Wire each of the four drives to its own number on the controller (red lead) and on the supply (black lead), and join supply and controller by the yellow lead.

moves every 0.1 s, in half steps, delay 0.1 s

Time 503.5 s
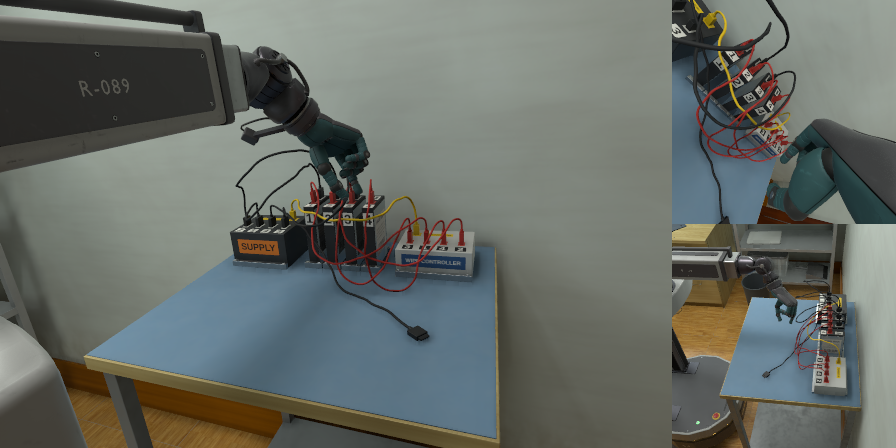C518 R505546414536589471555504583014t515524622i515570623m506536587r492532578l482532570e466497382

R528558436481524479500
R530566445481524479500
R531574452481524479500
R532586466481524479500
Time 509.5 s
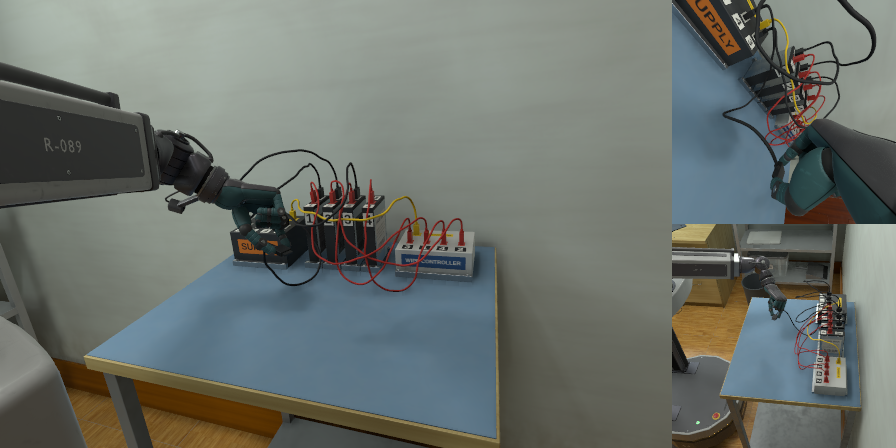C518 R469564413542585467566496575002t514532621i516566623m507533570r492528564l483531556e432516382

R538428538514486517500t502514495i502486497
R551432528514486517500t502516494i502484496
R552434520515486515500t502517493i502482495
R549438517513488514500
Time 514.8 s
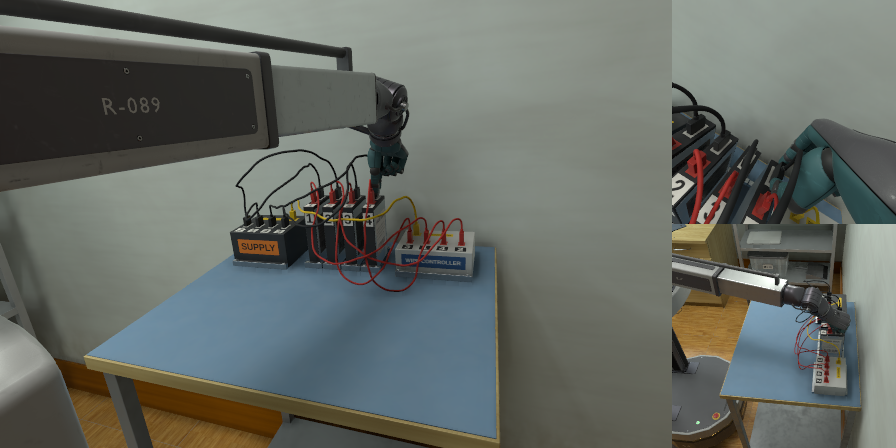C518 R521557469483598509535498594002t514531622i515564622m507533570r492528564l483531556e510508417

hold
hold
hold
hold
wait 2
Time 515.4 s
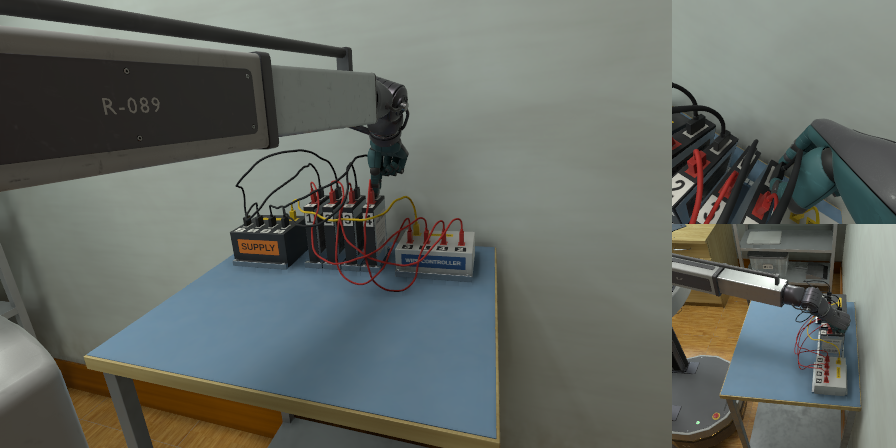C518 R521557469483598509535498594002t514531622i515564622m507533570r492528564l483531556e510508417

hold
hold
hold
hold
hold
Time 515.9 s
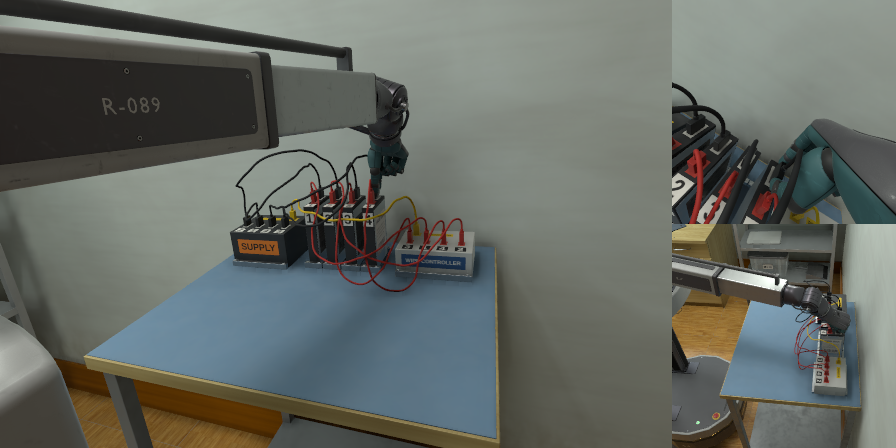C518 R521557469483598509535498594002t514531622i515564622m507533570r492528564l483531556e510508417

hold
hold
hold
hold
hold
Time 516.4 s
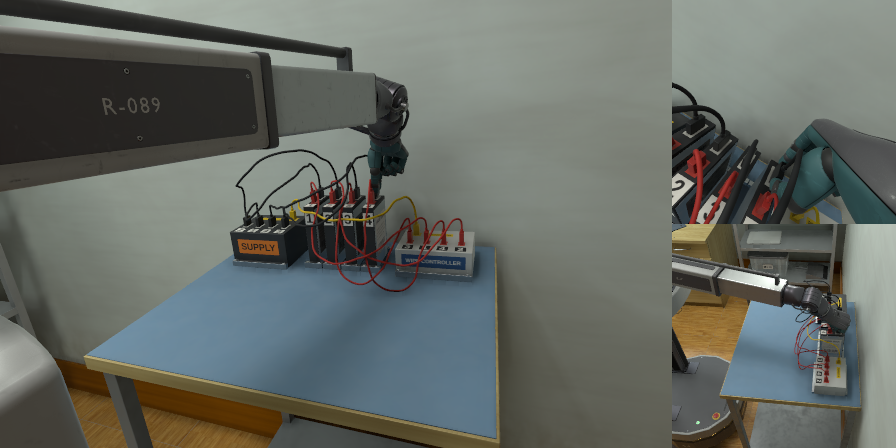C518 R521557469483598509535498594002t514531622i515564622m507533570r492528564l483531556e510508417

hold
hold
hold
hold
R499502502497500497500t504527488i505473491m500500501r500501499l501500502
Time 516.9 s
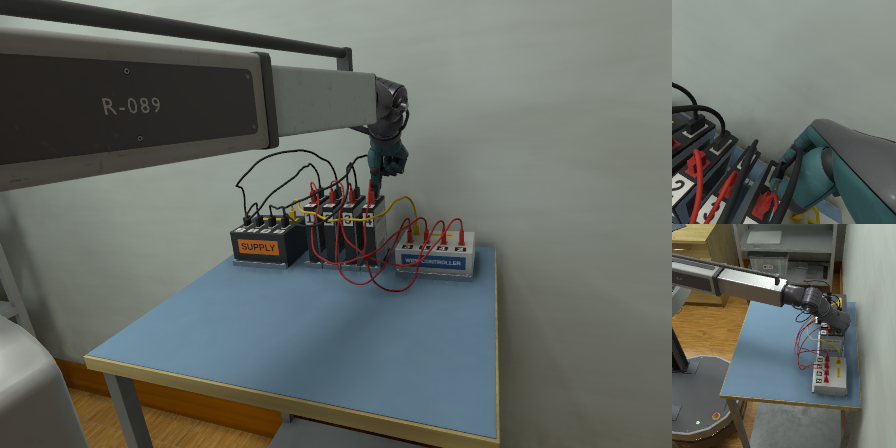C518 R521557469483598509535498594002t514531622i515564622m507533570r492528564l483531556e510508417

R498500506492500492500t506539479i508460482r500501500
R498500506489500491500t507542476i509457479r500501499
R498502506490500493500t506536482i507464485m500500499l501500500
R497504503493500495500t504528487i505472490m500499498r500499497l500500499
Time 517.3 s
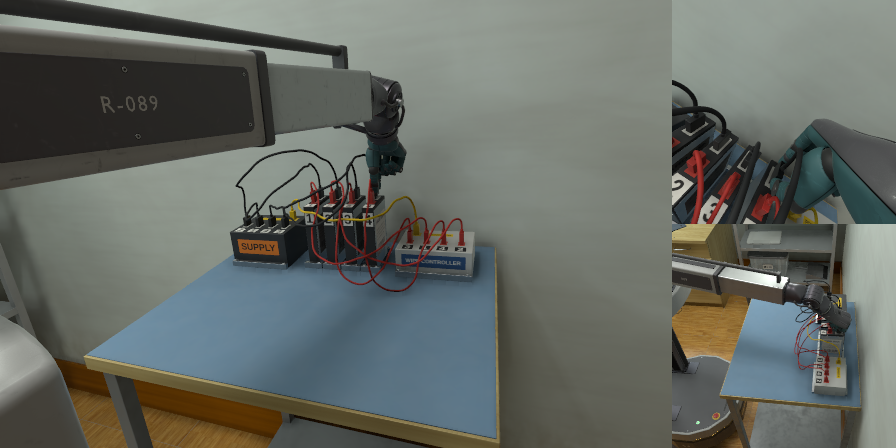C518 R521557470488599503535501594001t514532622i515564622m507533571r492529564l483531557e507506420

R497508501t503522492i503479494
R500512500500500500500t503522491m500500499r500500498
R502514501t504527489i504474492l501500501
R502518501t505530486i506469489r500501500
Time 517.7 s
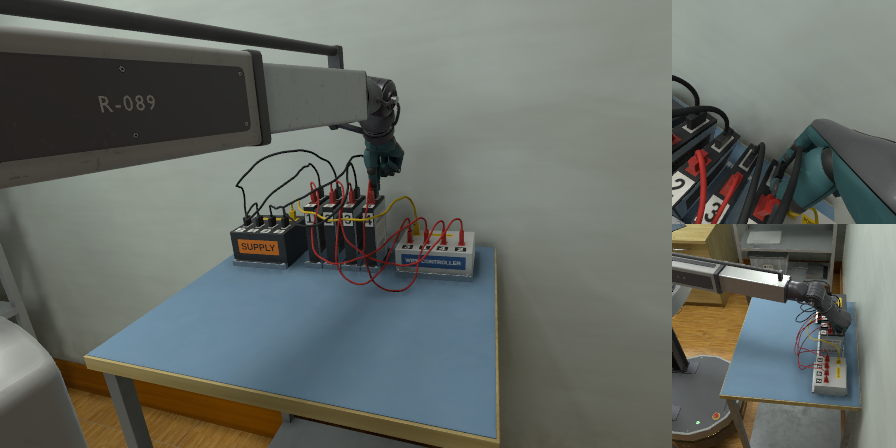C518 R520558470489599502535502594001t514532622i515565623m507532569r492528563l482531555e507507421

R500518500t505534483i506465486
R500518500502500501500t506538480i508461483m500500501
R500518500t507541476i509458479
Rt507542475i509456478
